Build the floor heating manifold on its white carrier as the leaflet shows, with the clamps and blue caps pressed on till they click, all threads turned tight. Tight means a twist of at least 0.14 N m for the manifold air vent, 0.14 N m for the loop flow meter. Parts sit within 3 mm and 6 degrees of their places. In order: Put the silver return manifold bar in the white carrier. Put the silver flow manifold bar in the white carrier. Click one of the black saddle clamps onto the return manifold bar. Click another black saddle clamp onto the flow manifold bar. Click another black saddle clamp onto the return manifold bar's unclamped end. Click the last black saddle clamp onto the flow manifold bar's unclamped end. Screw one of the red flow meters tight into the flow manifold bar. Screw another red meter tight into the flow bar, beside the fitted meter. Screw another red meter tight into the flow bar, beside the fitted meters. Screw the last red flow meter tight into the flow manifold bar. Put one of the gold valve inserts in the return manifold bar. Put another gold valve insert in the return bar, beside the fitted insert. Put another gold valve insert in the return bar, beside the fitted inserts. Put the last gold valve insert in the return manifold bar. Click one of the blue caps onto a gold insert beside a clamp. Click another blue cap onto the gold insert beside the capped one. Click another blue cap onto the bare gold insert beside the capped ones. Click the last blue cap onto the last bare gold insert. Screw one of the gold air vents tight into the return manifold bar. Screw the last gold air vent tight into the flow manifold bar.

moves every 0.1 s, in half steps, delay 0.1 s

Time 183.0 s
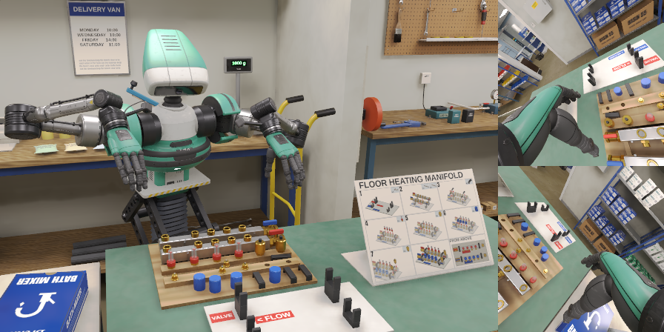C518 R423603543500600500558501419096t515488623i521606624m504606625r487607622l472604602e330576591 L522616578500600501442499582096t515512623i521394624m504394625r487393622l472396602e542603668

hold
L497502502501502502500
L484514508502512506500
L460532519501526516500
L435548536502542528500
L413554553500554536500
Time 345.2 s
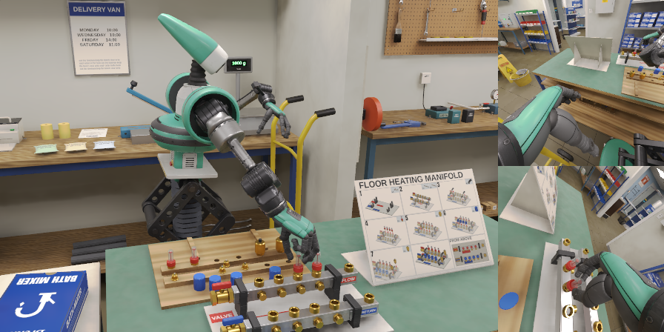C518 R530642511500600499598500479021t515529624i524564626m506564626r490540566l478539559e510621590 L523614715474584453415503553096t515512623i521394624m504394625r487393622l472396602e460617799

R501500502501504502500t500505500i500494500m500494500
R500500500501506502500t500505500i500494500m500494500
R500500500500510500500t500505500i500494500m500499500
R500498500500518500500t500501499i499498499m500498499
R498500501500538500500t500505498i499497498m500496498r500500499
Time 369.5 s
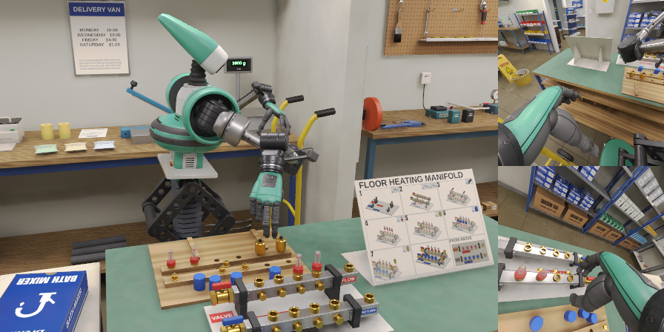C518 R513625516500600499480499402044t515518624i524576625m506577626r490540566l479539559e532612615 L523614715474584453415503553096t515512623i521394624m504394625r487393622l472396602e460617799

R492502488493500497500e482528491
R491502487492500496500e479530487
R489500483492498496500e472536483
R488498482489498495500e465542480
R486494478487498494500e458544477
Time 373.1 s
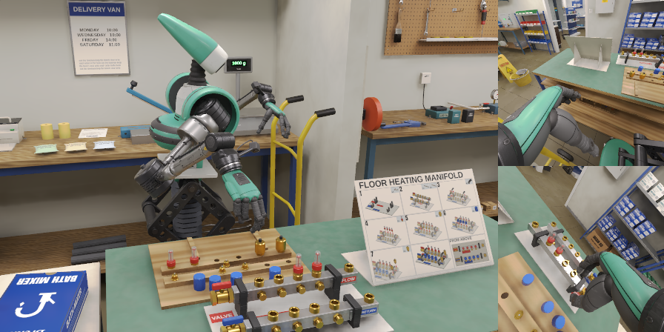C518 R499625523500600499561499421044t515518624i524576625m506577626r490540566l479539559e427619589 L523614715474584453415503553096t515512623i521394624m504394625r487393622l472396602e460617799

R477514520500474500500
R461524531500458500500
R449530539500448500500e482526548
R438538548501434502500e489538555
R431544555503424501500e486530555
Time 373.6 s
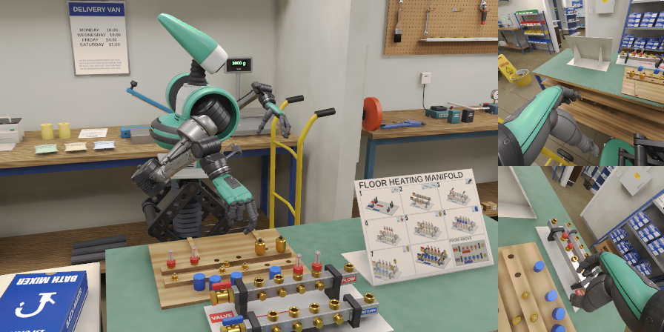C518 R490630530499600499583500444044t515518624i524576625m506577626r490540566l479539559e422625600 L523614715474584453415503553096t515512623i521394624m504394625r487393622l472396602e460617799

R424546560503418501500
R422546559502416499500
R422546559502418499500
R426544559503420501500e471480524
R436540552501428502500e473478518
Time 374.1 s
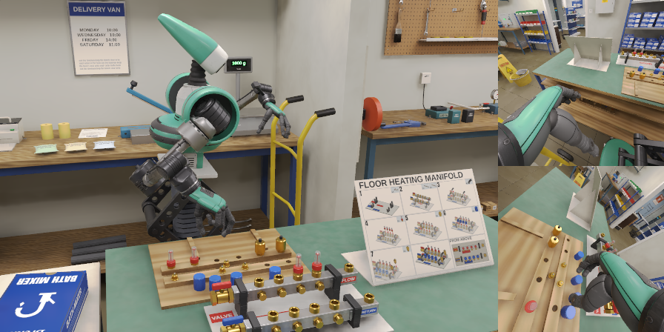C518 R473641544500600498600500506044t515518624i524576625m506577626r490540566l479539559e417626609 L523614715474584453415503553096t515512623i521394624m504394625r487393622l472396602e460617799

R447534543501440502500
R461524531503458501500
R473516520503472501500e502504503
R485508510501484502500e507508500
hold
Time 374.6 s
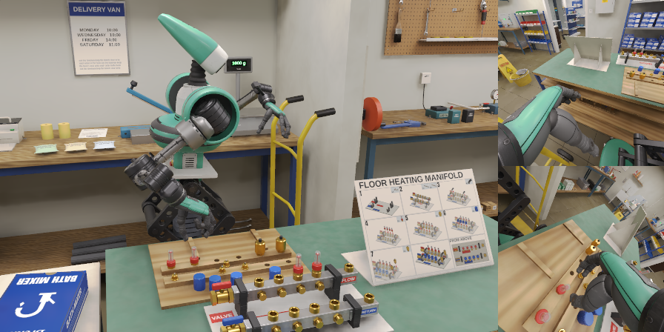C518 R460649554500600499585500552044t515518624i524576625m506577626r490540566l479539559e414623613 L523614715474584453415503553096t515512623i521394624m504394625r487393622l472396602e460617799

R498500501
hold
hold
hold
R499516498t500505500i499495500m500494499e513516501
R499532496e524530503
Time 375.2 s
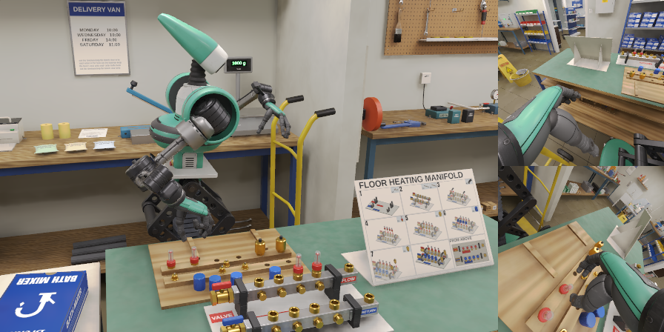C518 R460650555499600499585501553044t515518624i524576625m506577626r490540566l479539559e415625613 L523614715474584453415503553096t515512623i521394624m504394625r487393622l472396602e460617799

R501540497i500495500m500494500e523530506
R500540500t500504500i500495500m500495500e522526507
R500536500t500504500i500495500m500496500e520524508
R500528500t500504500i500495500m500495500e519520507
R500514500t500504500i500495500m500495500e511512502
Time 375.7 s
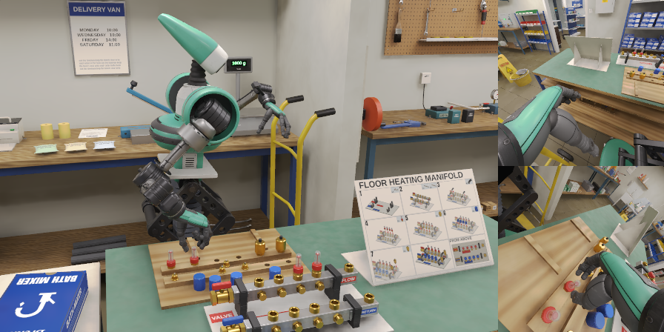C518 R459659554500600499585501553028t515525624i524567625m506567625r490540566l479539559e420631615 L523614715474584453415503553096t515512623i521394624m504394625r487393622l472396602e460617799

Rt500504500i500495500m500495500
R500500500t500505500i500495500m500495500
Rt500505500i500495500m500495500
Rt500504500i500495500m500495500
Rt500505500i500495500m500495500
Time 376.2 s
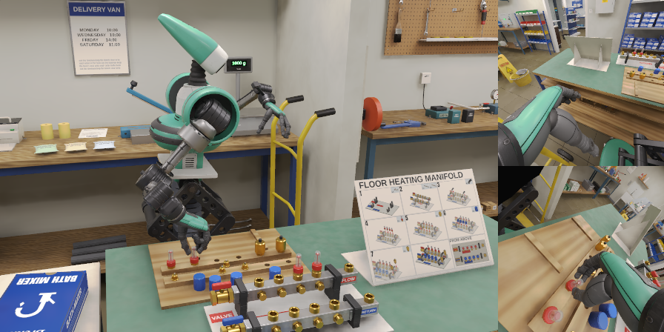C518 R459661554500600499585501553013t515531624i524560626m506560625r490540566l479539559e421632615 L523614715474584453415503553096t515512623i521394624m504394625r487393622l472396602e460617799

Rt500505500i500494500m500495500
Rt499500500i500499500m500495500
Rt500504499i499497499m500499499
Rt500509497i499496498m500498498r500500497l500500498
R500498500t500508498i499498499m500500499
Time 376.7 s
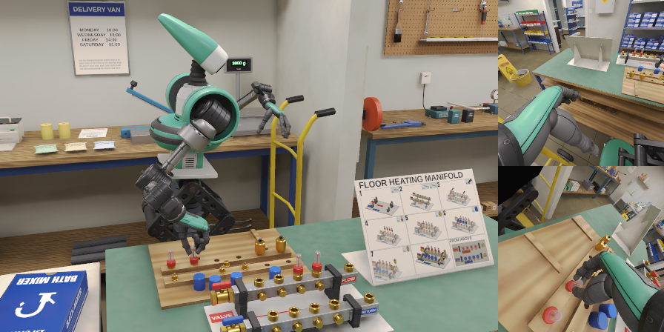C518 R459661554499600499585501553009t515533625i524557626m506556626r490540566l479539559e421632615 L523614715474584453415503553096t515512623i521394624m504394625r487393622l472396602e460617799

R500482500t501506498m500498499r500500497l500500497
R502464499i499497499r500500497e485480488
R512450489500498500500l500501498e472460473
R528444477502496499500e475450454
R552442458502494499500r499501498l500501498e498456429
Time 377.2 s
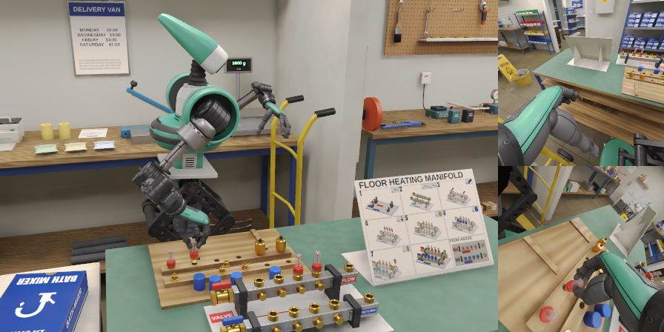C518 R461653553499600499584501554008t515534624i524557626m506557626r490540561l479540555e417625610 L523614715474584453415503553096t515512623i521394624m504394625r487393622l472396602e460617799

R572446442500492500500m500497498
R584454432500490500500t500506498
R589460429499488498500i499496498r500501499
R591464427499488498500t501507498m500497499r500501499l500500499
R593468426497488499500r500501498
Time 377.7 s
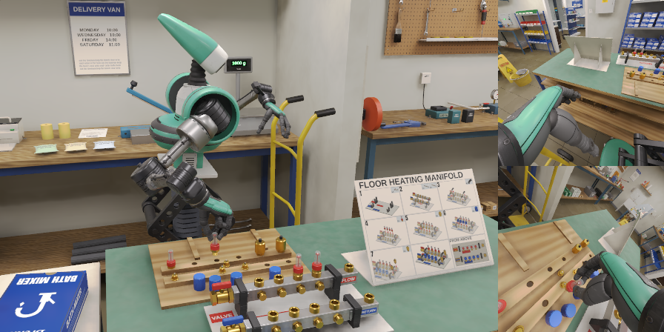C518 R481641537500600500579500561008t515534624i523557625m506556625r490541559l478541554e429616585 L523614715474584453415503553096t515512623i521394624m504394625r487393622l472396602e460617799

R593474424498488501500
R593478424497488499500l501501499
R592482425497488499500
R590488426497488499500
R579494435497490499500
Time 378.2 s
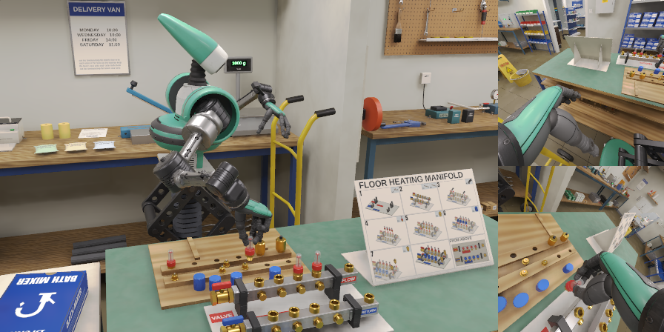C518 R505635517500600500572500569008t516534624i523557625m506556625r490542557l479542552e455602566 L523614715474584453415503553096t515512623i521394624m504394625r487393622l472396602e460617799

R566500447497492499500
R543508464497494499500
R526512478
R509510489
R504504495
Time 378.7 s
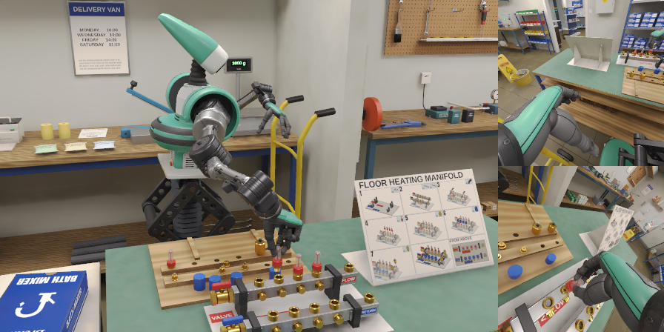C518 R518636507500600500568500573008t516534624i523557625m506556625r490542557l479542552e474591562 L523614715474584453415503553096t515512623i521394624m504394625r487393622l472396602e460617799

hold
hold
hold
R498510501499500498500
R497520502498500497500
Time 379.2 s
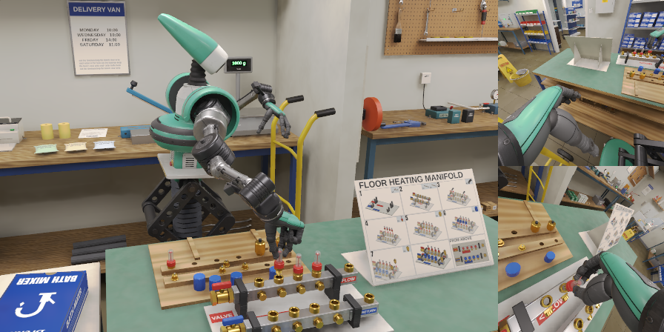C518 R518637507500600499568501573008t516534624i523557625m506556625r490542557l479542552e474592563 L523614715474584453415503553096t515512623i521394624m504394625r487393622l472396602e460617799

R498522501
R500518500
R500510500500506500500
R500504500500518500500
R499500498500538500500
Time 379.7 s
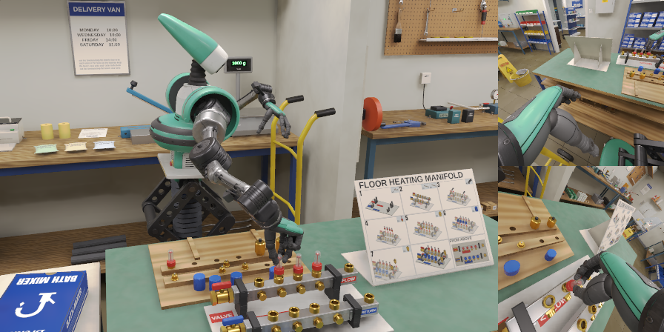C518 R518641507501600498572501569008t516534624i523557625m506557625r490542557l479542552e470596563 L523614715474584453415503553096t515512623i521394624m504394625r487393622l472396602e460617799

R497502499501560497500
R499502498499584498500
R500502500500604500500
R500502500500612500500
R500502500501614497500i500496499m500496498
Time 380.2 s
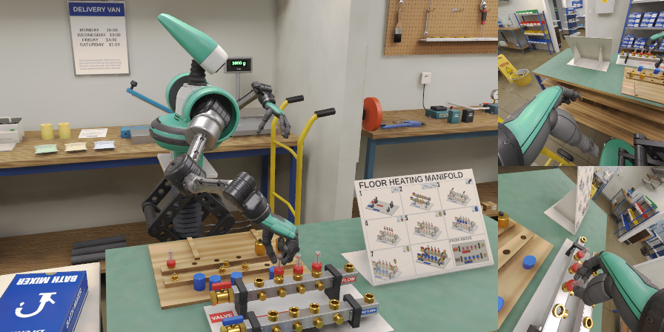C518 R518641507499600498600501500007t515535624i524557625m506557625r490542557l479542552e449612572 L523614715474584453415503553096t515512623i521394624m504394625r487393622l472396602e460617799

R500502500501614497500
R500502500499612498500
R500502500500612500500
R500502500500614500500
R502502499502614499500
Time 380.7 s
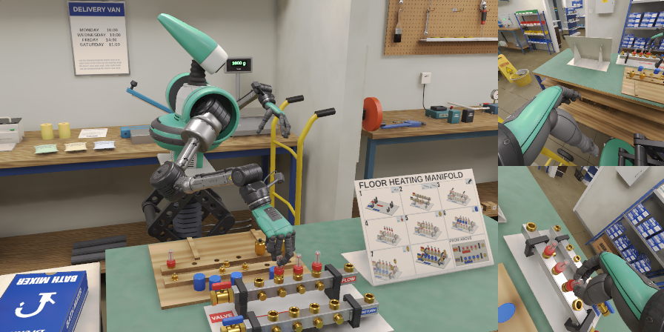C518 R518641507499600499562500421007t515535624i525557625m507557625r490542557l479542552e441618578 L523614715474584453415503553096t515512623i521394624m504394625r487393622l472396602e460617799

R502500499500614500500
R500500500500614500500e563494472
R500500500500614500500
R502500499500614500500
R502500499501608502500e591472471
